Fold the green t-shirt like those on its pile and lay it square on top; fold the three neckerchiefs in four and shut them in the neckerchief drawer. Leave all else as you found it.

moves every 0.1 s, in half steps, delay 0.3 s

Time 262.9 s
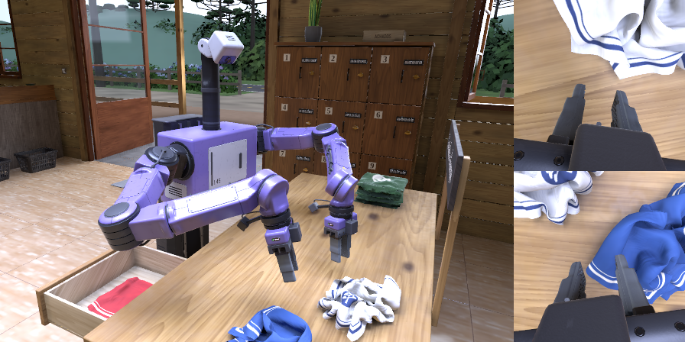C516 R522620436527596494482499402037e425588435 L564635480505600495428500430033e563563564

hold
hold
hold
L500514491491506491497
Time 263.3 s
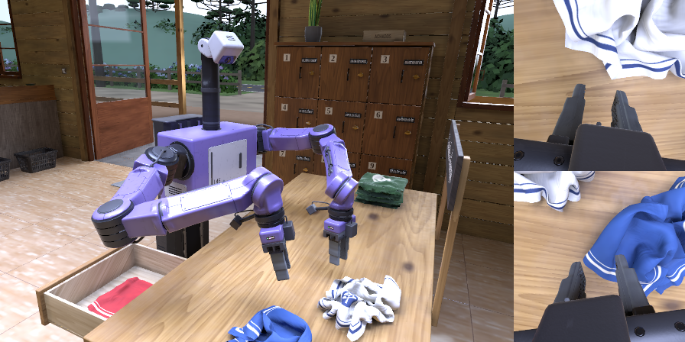C516 R520619436526597496485499401037e424588435 L563635479504600496431500427033e562563563

L498526481482512483495
L494538475476518476500
L491540472474520475500
L493544477481516480500e505516504
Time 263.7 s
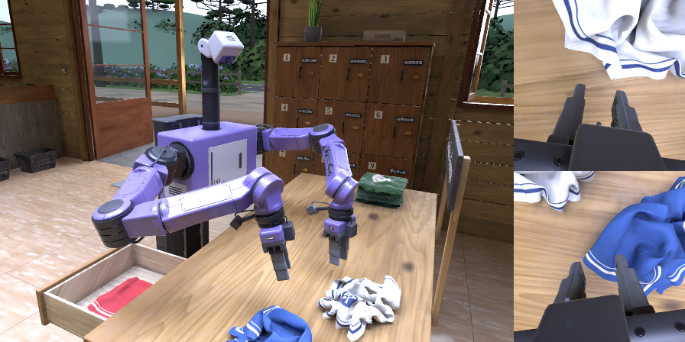C516 R520619436526597496485500401037e424588435 L563636478506600494430500428028e562563564

L499546482e503528499
L506550487
L508548488
L506538492
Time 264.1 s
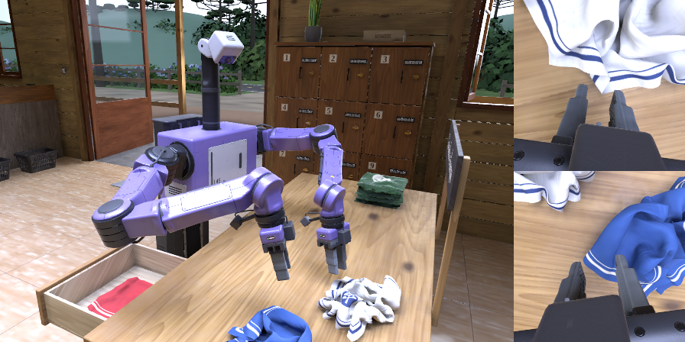C516 R520619436526597496485500401037e425588435 L562642474516597481424500435028e563564564

L504522495
L503510499
hold
hold
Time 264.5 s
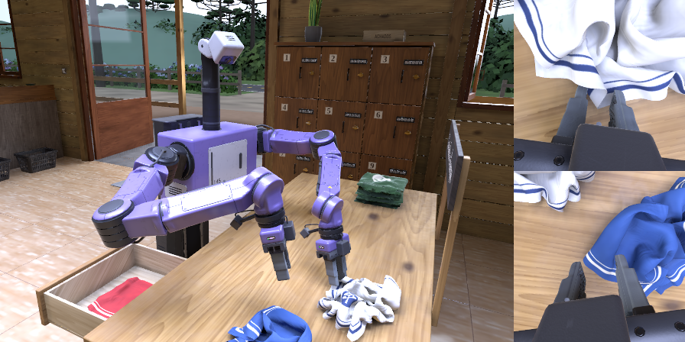C516 R520619436526597496485500401037e425588435 L563650472518596479423500436028e562570562

L498500499500500500490
L498500499500500500490
L500500500500500500490
L500500500500500500491
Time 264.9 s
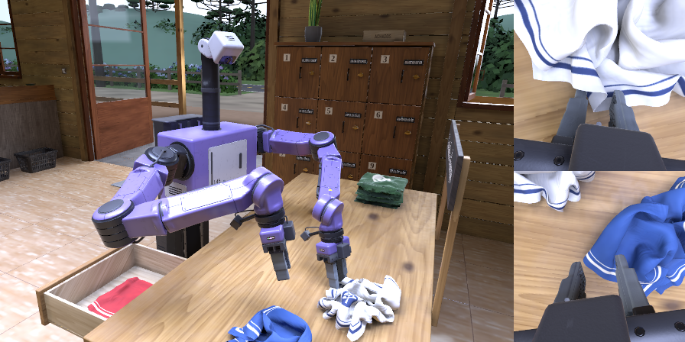C516 R520619436526597496485500401037e425588435 L563651472518596479423500436028e562570562

L500500500500500500491
L500500500500500500493
hold
L499498502500500500495
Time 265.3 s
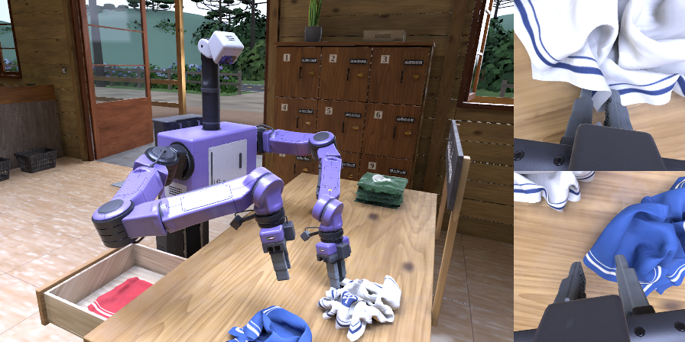C516 R520619436526597496485500401037e425588435 L563651472518596479423500436014e562570562

hold
hold
L500500500
hold
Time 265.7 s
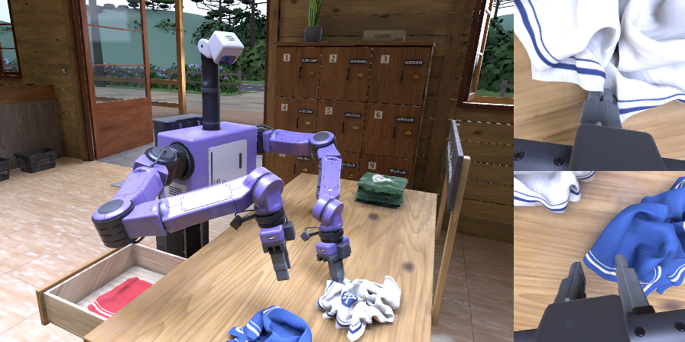C516 R520619436526597496485500401037e425588435 L563651472518596479423500436002e562570562

hold
R497492507500492496500 L497478507501506503500
R495486515500486491500e480486500 L495456515503510503500
R493480521499480488500e471482500 L494436523503514503500
R492478523500478487500e469484501 L492430527505514503500
R493478525500476487500e464480501 L493428525505516503500
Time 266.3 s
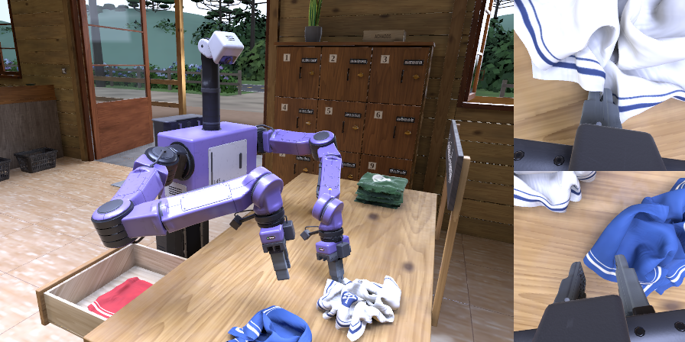C516 R520619437527596496487500401037e424588435 L563650472517596479422500437002e562570562

R494478523502476486500e466480502 L491428524507516503500
R492478523501476487500 L493428525506516505500
R493476525500476485500 L492426527505516504500e510470531
R497472531501474483500 L490420542507524503500e514470542
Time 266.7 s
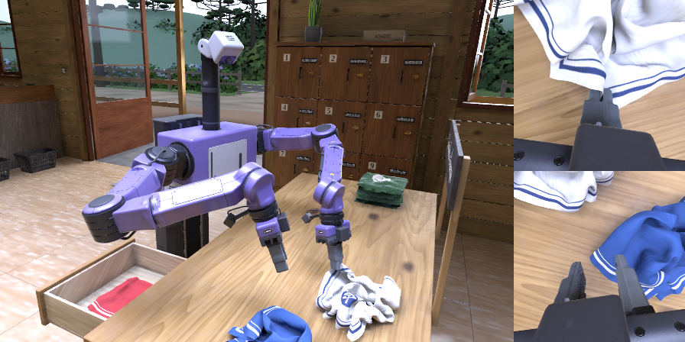C516 R519616441534594499499500400037e419585435 L561638476514597480417500444002e565564567

R501468540505472480500 L488416556507532503500
R505466546507470479500e472486505 L487410567510538502500
R506464549508470477500 L486408573510540502500
R505462551509470476500 L485408575510540502500
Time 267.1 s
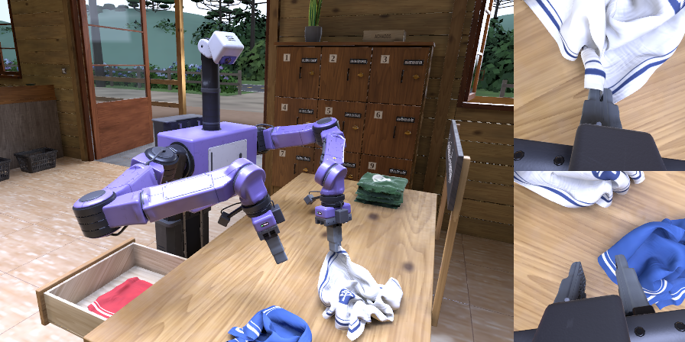C516 R518612445542591505513500401037e414583436 L560626482510598482412500453002e566558572

R503462550509470476500 L485408575510540502500e507466562
R503462550509468476500e478486505 L485408575510542502500e505470562
R505462551509468476500 L485406575510542502500e502472558
R505462551509468476500 L485406575510542502500
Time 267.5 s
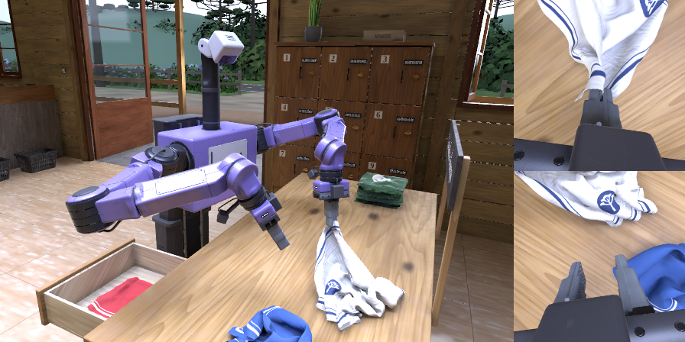C516 R519605454552583518531501405037e409580437 L558610494505599485403501476002e569550585

R504462553510470478500 L485408575510542502500
R509464561513468477500 L485412577511544501500
R516468571516468479500 L484418578509544500500
R521470580518466480500 L484420578510546498500e492478551
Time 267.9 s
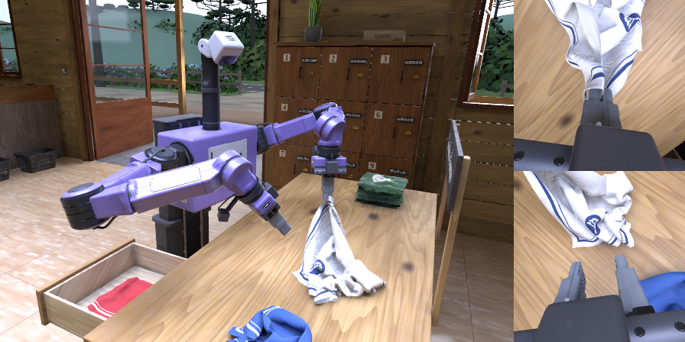C516 R520599462558575532548500412037e407579438 L556595506501599489400501499002e569545595

R523470583520466481500e533508491 L484422578510546498500
R524468586521466479500 L484422578510548498500
R522468585521466479500 L484424578510548498500
R521468584521466479500 L484422578510548498500
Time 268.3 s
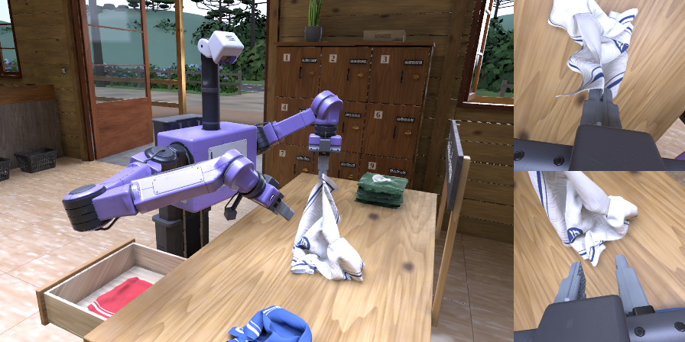C516 R522595472559566547561501421037e408580437 L554583517500600493402501520002e568542602

R519470579518468480500 L485426577508544497500
R514478557513478486500 L490446555507532499500
L495470531504518500500
R503494512503496497500
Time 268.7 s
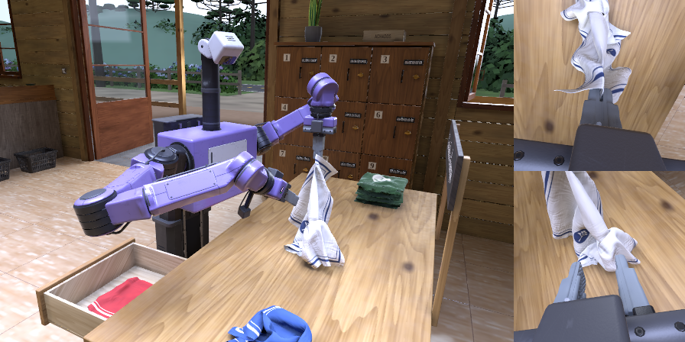C516 R526590486555553564575501434037e415582436 L551571530500600498411501545002e566538610

hold
R500500500
hold
hold
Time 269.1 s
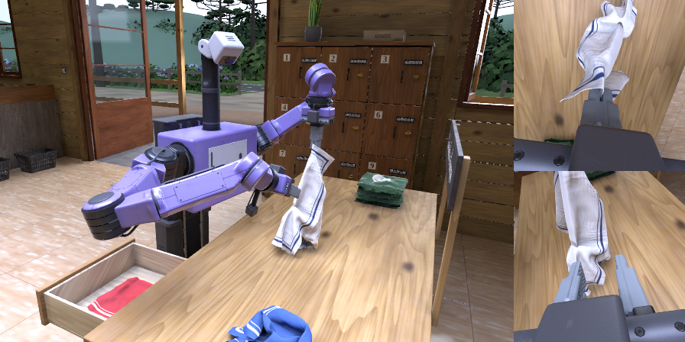C516 R528587491553547570580500440037e419583435 L550565535500600500416500555002e564536614

hold
L500500500
hold
hold
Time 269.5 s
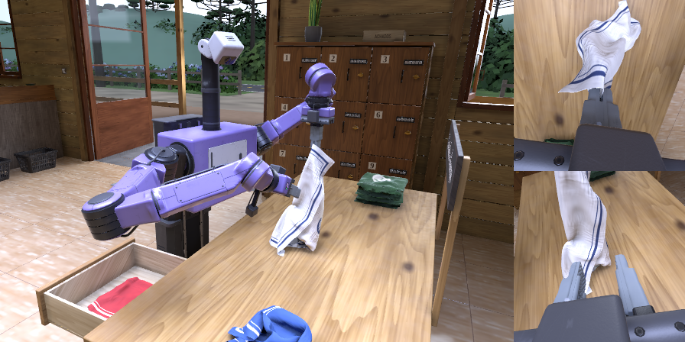C516 R528587491553547570580500440037e419583435 L550565535500600500416500555002e564536614

hold
hold
hold
hold
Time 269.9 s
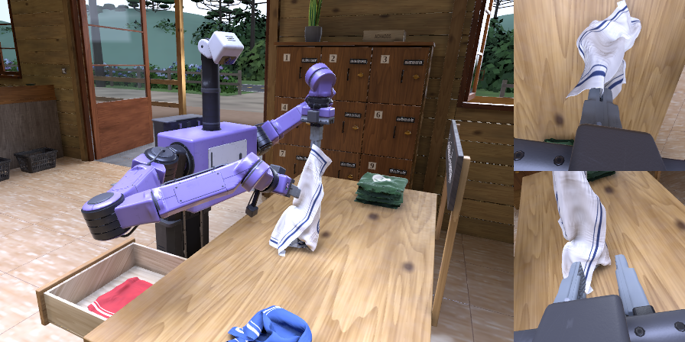C516 R528587491553547570580500440037e419583435 L550565535500600500416500555002e564536614

hold
hold
hold
hold
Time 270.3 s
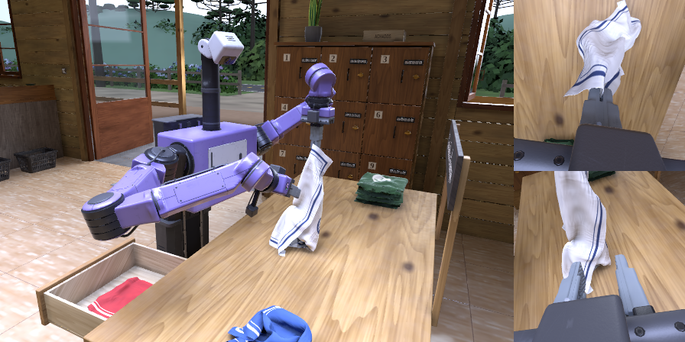C516 R528588491553547570580500440037e419583435 L550565535500600500416500555002e564536614

hold
hold
hold
hold
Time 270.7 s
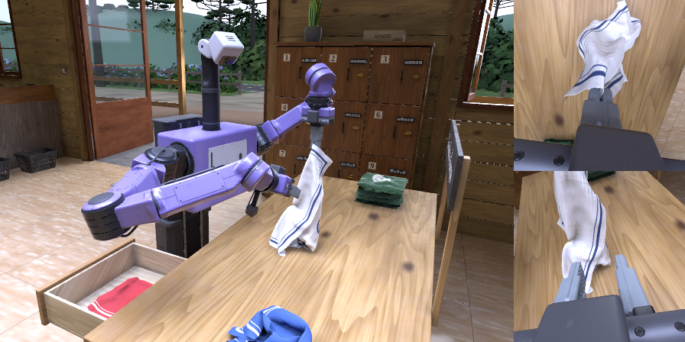C516 R528587491553547570580500440037e419583435 L550565535500600500416500555002e564536614

hold
hold
hold
hold
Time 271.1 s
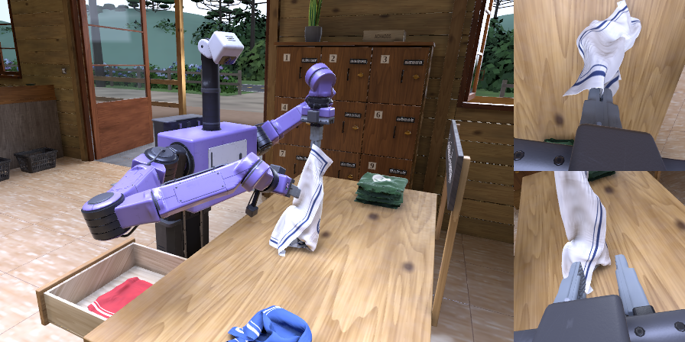C516 R528587491553547570580500440037e419583435 L550565535500600500416500555002e564536614

hold
hold
hold
hold
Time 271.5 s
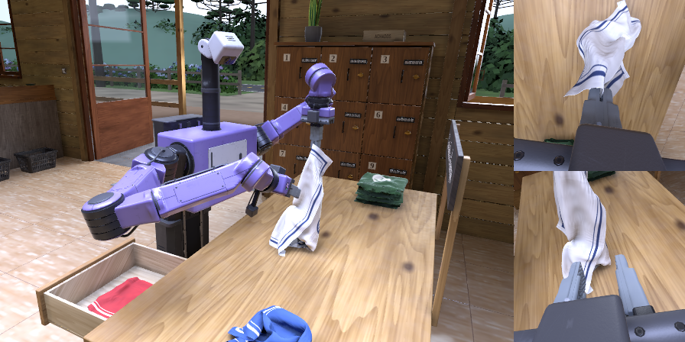C516 R528587491553547570580500440037e419583435 L550565535500600500416500555002e564536614

hold
hold
hold
hold
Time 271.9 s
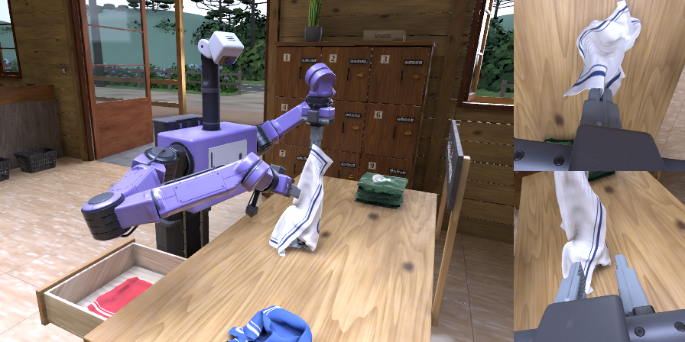C516 R528587491553547570580500440037e419583435 L550565535500600500416500555002e564536614

hold
hold
hold
hold
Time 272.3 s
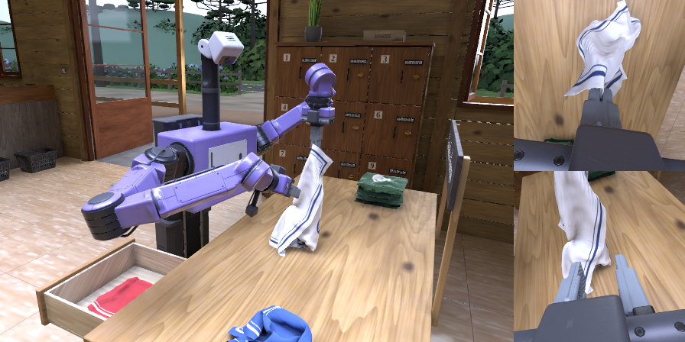C516 R528587491553547570580500440037e419583435 L550565535500600500416500555002e564536614

hold
hold
hold
hold
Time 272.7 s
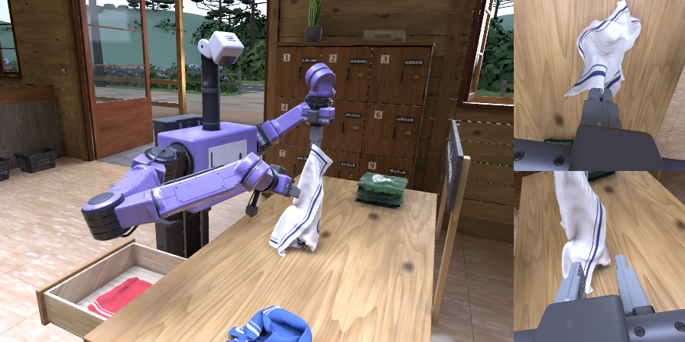C516 R528587491553547570580500440037e419583435 L550565535500600500416500555002e564536614

R500502500501500498500 L501474503500488500500
R499504497503500497500 L505446504500476500500e480470500
R497506497 L506424505500466500500
R497506497506500496500 L505416504500464500500
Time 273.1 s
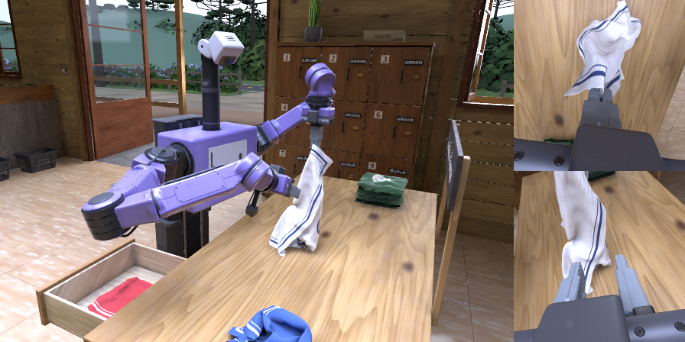C516 R528588491553547570580500440037e419583435 L550565535500600500416500554002e564535614

R497508497 L505414504500462500500
R499508497506500496500 L506414505500462500500
R497508497 L506414505500460500500
R497508497504500495500 L506418505498460499500e451452493
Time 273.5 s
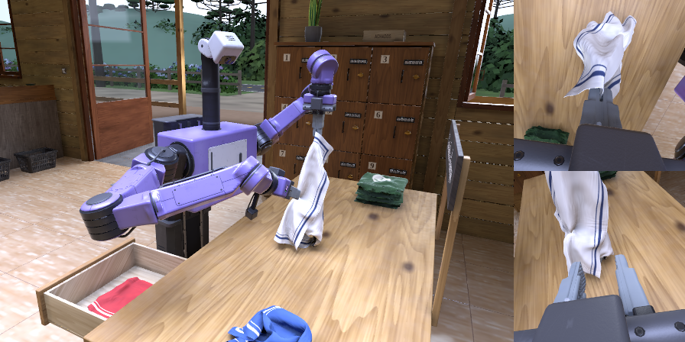C516 R527588491554545572580500440037e418584435 L551554536500600500408500539002e560530614

R498508499e495512502 L506434505498458499500e459462494
R500508500503500497500 L505454504496456498500
R503508503503500497500 L505468503496454498500
R503506503 L505474503496454498500
